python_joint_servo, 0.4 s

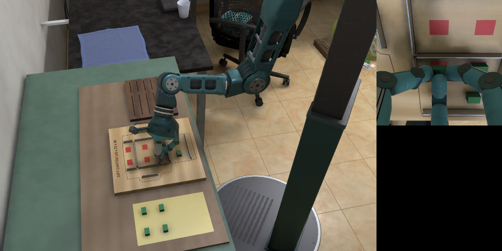R joints -40 5 97 34 -81 121, 319 279 52, 0 0 -100, 16 -99 0, 10, tips 0 -18 152, 16 9 153, 3 -2 142. Torso joints 766. Base. Camera -134 980 1016, 33 -62 -71, -89 -46 0
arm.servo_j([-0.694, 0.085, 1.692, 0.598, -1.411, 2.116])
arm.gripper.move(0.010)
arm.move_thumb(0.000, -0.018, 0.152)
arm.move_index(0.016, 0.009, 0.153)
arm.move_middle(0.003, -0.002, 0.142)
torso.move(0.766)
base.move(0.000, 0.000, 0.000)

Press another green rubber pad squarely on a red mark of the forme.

arm.servo_j([-0.696, 0.084, 1.681, 0.599, -1.403, 2.102])
arm.gripper.move(0.000)
arm.move_thumb(0.000, -0.011, 0.149)
arm.move_index(0.007, 0.004, 0.149)
